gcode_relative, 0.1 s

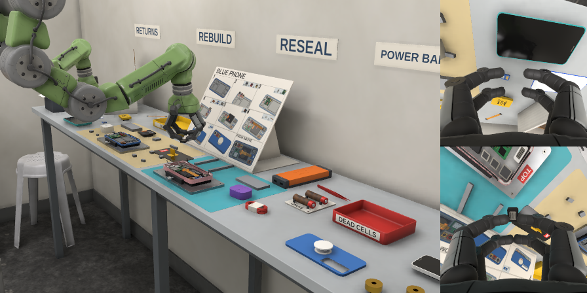R 497 -182 83, 11 9 -99, -64 77 0, 11, tips 19 -14 131, 18 13 131, -18 7 129, -18 -8 128. L 462 503 58, 15 3 -99, -16 99 0, 28, tips 18 22 130, 18 -22 131, -18 -22 131, -18 22 131. Base. Camera -260 -1421 485, 56 78 -28, 81 -58 0

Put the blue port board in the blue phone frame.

T1 G91 G1 X0.0 Y0.0 Z0.0 A0.0 B0.0 C0.0 S0.0
T2 G91 G1 X10.1 Y-3.5 Z-3.5 A-0.3 B0.2 C-4.2 S27.5
